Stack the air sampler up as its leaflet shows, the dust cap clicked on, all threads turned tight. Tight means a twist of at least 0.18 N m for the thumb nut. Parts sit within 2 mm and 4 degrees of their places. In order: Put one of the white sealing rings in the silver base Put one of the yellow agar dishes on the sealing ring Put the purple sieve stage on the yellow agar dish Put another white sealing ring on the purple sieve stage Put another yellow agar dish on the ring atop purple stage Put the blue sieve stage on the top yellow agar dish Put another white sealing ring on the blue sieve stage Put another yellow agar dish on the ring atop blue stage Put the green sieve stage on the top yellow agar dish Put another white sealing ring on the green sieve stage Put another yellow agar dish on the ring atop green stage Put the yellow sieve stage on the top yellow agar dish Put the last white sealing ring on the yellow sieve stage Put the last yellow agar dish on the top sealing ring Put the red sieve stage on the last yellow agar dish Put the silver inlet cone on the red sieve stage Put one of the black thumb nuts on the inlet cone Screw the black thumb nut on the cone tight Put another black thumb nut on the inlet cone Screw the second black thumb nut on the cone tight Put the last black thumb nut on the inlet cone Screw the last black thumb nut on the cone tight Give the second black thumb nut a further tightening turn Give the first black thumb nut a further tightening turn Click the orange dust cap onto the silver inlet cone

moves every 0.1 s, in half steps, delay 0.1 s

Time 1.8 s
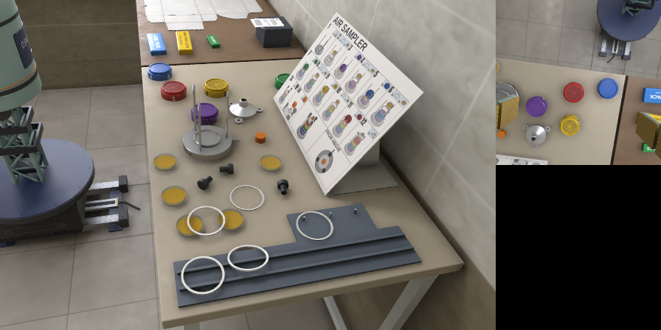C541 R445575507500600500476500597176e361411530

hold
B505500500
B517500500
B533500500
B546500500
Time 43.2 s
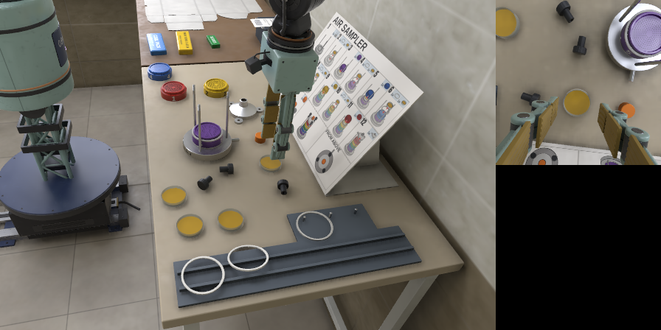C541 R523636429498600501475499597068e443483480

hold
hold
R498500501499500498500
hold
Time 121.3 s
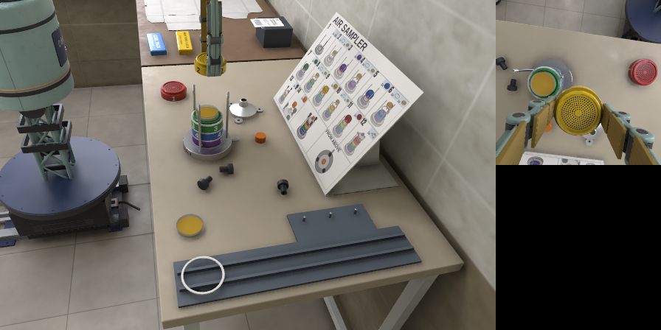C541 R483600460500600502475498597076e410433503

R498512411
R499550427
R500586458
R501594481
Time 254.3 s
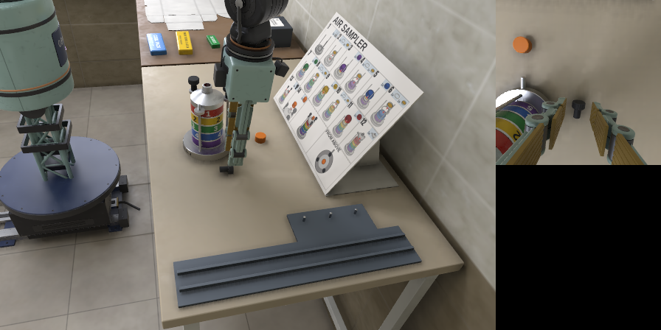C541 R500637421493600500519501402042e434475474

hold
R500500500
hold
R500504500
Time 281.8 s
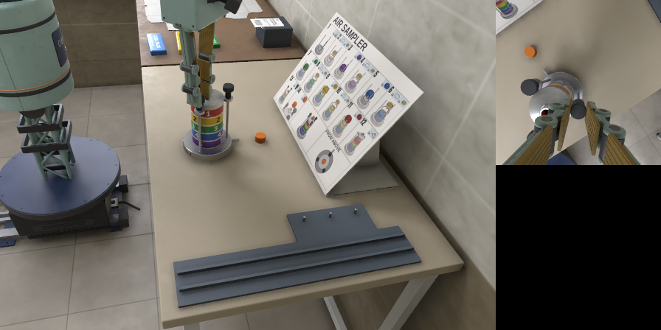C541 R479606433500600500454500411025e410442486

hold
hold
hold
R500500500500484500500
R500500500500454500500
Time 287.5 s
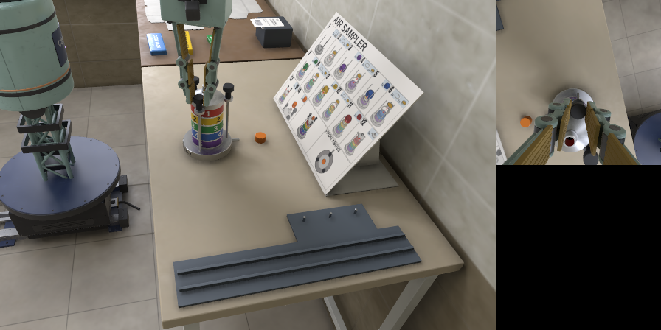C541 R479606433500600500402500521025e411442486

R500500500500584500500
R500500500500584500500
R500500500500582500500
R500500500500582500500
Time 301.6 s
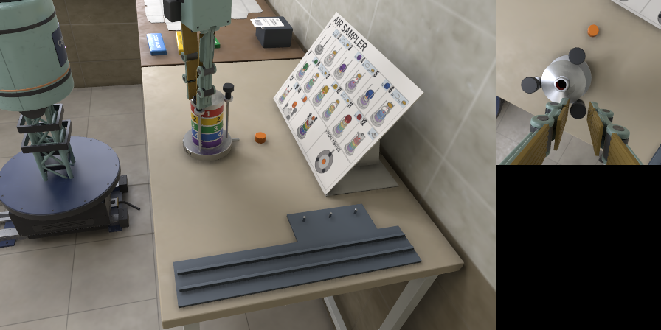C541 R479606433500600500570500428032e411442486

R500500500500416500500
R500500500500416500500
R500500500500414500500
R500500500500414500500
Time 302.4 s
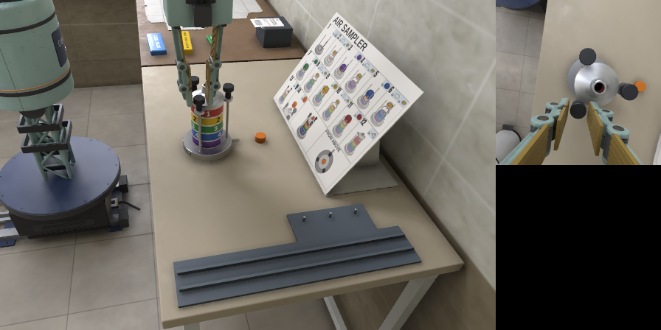C541 R479606433500600500591500541032e411442486

R500500500500414500500
R500500500500416500500
R500500500500416500500
R500500500500414500500
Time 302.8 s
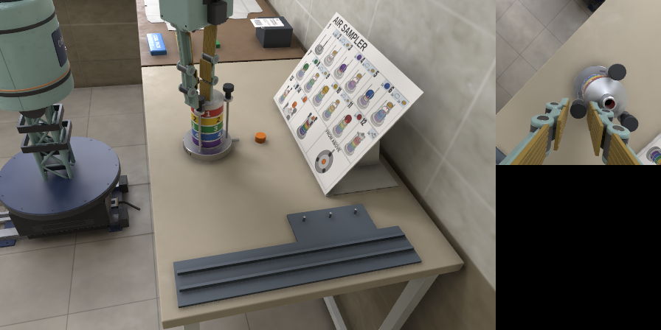C541 R479606433500600500551500586032e411442486

R500500500500414500500
R500500500500414500500
R500500500500414500500
R500500500500416500500
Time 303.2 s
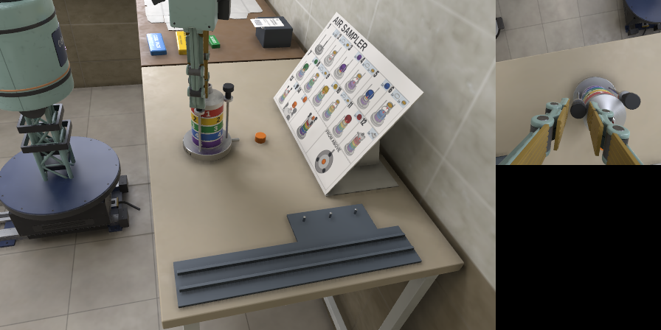C541 R479606433500600500491500600032e411442486

R500500500500416500500
R500500500500414500500
R500500500500414500500
R500500500500416500500
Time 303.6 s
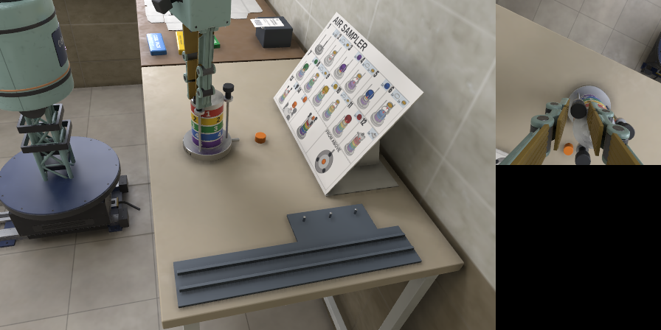C541 R479606433500600500435500576032e411442486

R500500500500416500500
R500500500500414500500
R500500500500414500500
R500500500500414500500
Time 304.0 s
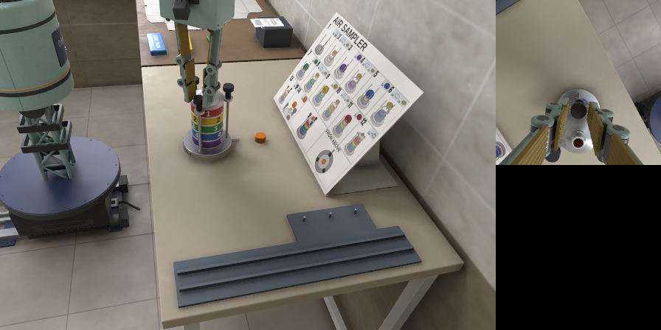C541 R479606433500600500403500525032e411442486

R500500500500416500500
R500500500500416500482
R500500500500440500500
R500500500500472500500
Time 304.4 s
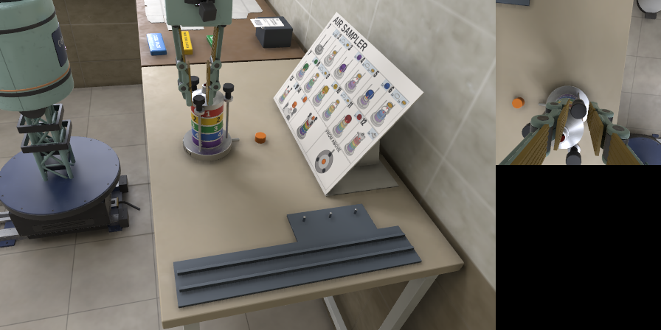C541 R479606433500600500406500466031e411442486

hold
hold
R500500500500526500500
R500500500500558500500
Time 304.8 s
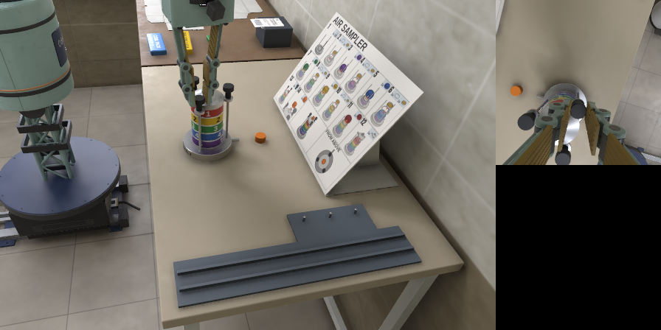C541 R479606433500600500408500461024e411442486

R500500500500578500500
R500500500500584500500
R500500500499584498500
R500500500499584498500
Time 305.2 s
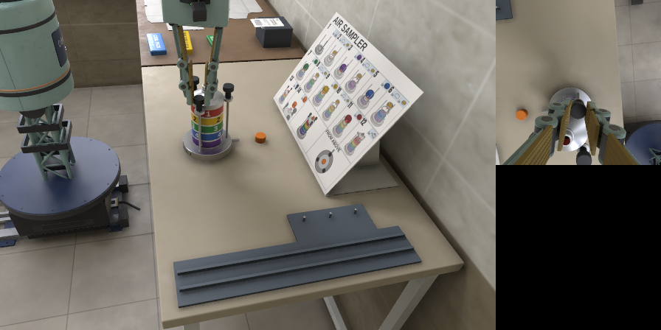C541 R479606433500600500401500516024e411442486

R500500500500584500500
R500500500500584500500
R500500500499584498500
R500500500500584500500
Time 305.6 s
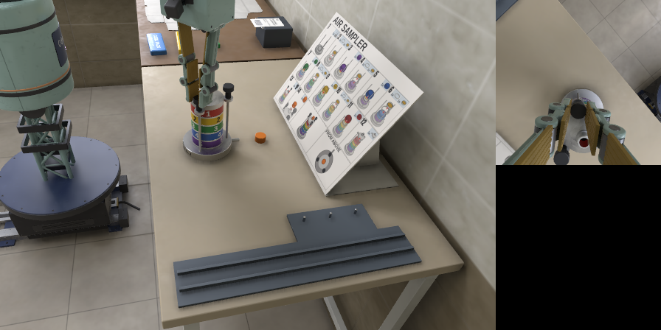C541 R479606433500600500422500563024e411442486

R500500500500584500500
R500500500500584500500
R500500500500584500500
R500500500500586500500
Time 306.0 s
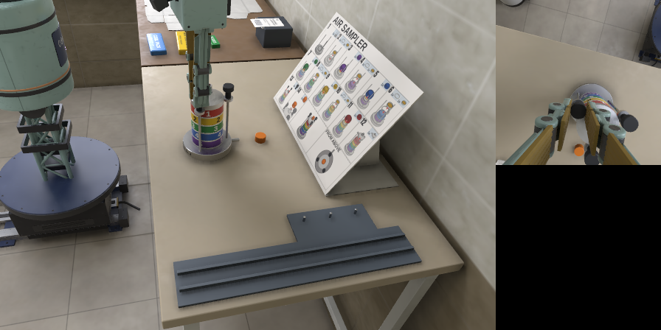C541 R479606433500600500472500596024e411442486

R500500500500586500500
R500500500500586500500
R500500500500584500500
R500500500498584501500
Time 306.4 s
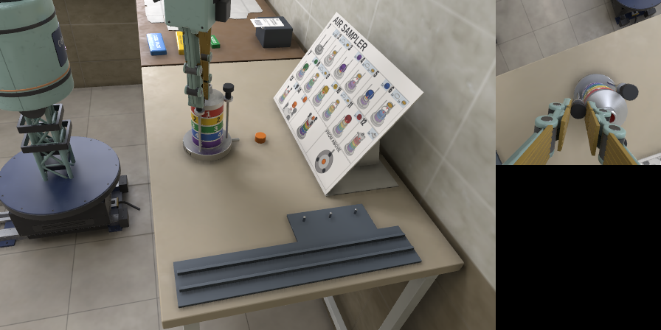C541 R479606433500600501532500595024e411442486

R500500500498584501500
R500500500500586500500
R500500500500586500500
R500500500500586500500
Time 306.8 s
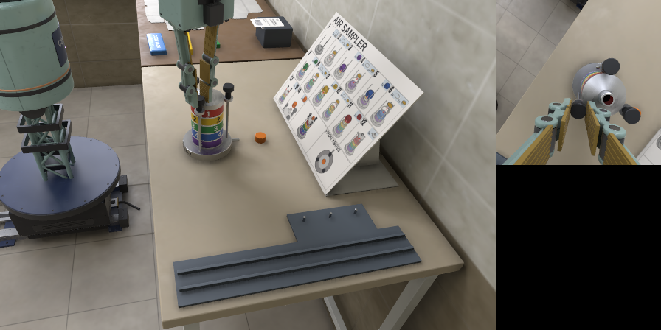C541 R479606433500600500580500561024e411442486

R500500500500586500500
R500500500500586500500
R500500500500586500500
R500500500500586500500
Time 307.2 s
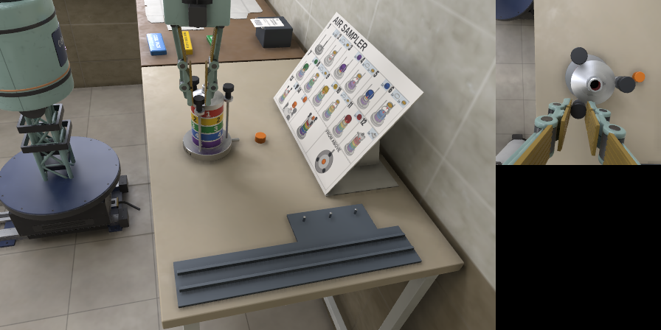C541 R479606433500600500600500498025e411442486

R500500500500588500500
R500500500500588500500
R500500500500586500500
R500500500500586500500
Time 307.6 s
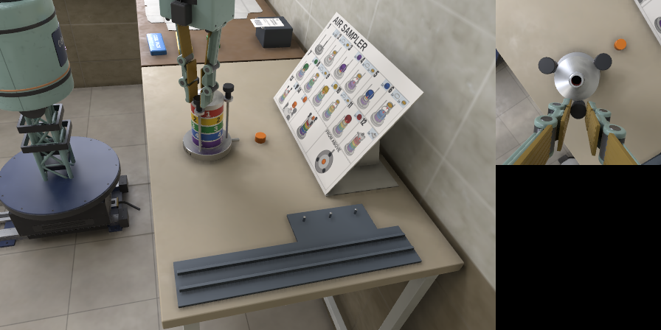C541 R479606433500600500581500441025e411442486

R500500500500586500500
R500500500499588498500
R500500500499574498500
R500500500500544500500
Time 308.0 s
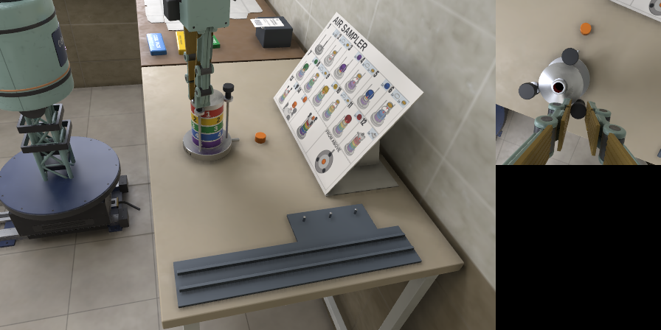C541 R479606433500600500540500408025e411442486

hold
hold
R500500500500502500510
R500500500500502500509
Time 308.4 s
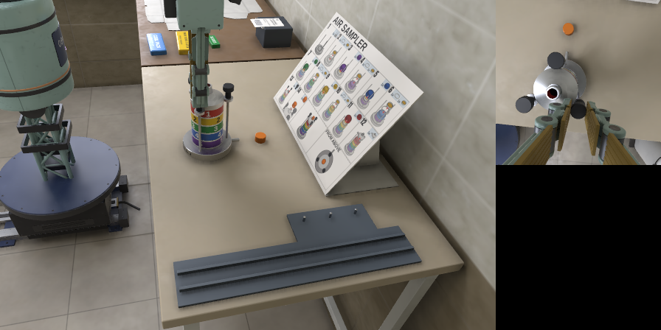C541 R479607433500600500522500402024e411442486

hold
hold
hold
hold
hold
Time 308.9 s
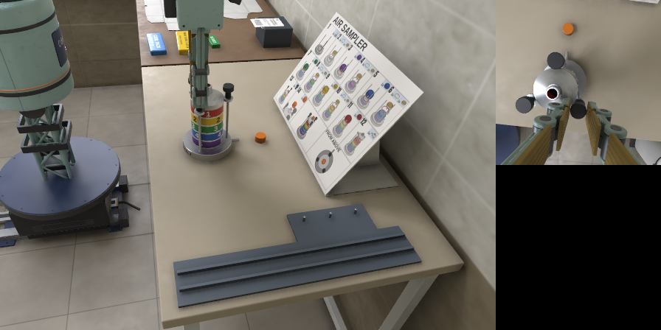C541 R479607433500600500522500402033e411442486

hold
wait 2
R500478500500496500500
R501458502500490500500
R497446505500470500500
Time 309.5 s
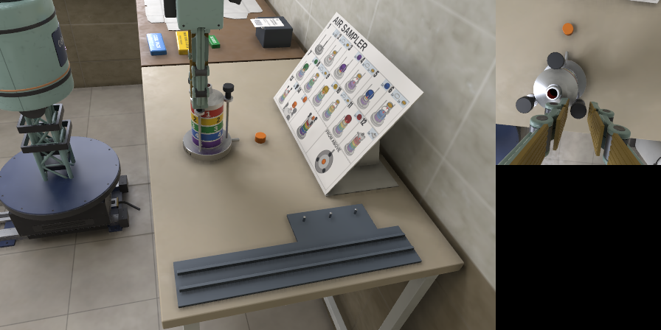C541 R479606433500600500522500403034e410441487

R497458509500448500500
R497476511500432500500
R498492513500426500500
R498500513501424502500
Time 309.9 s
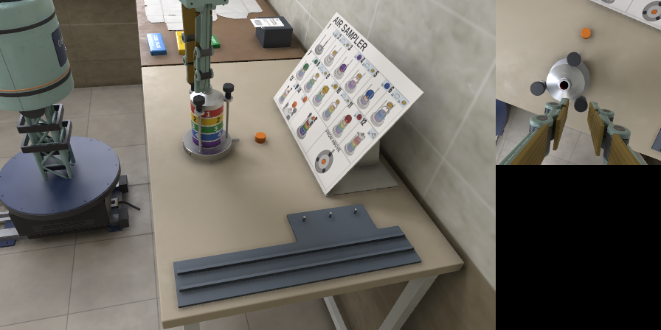C541 R478597434500600499552499415034e407437490

R496500514501424502500
R496498514500424500500
R496500514502424499500
R498500513502424499500
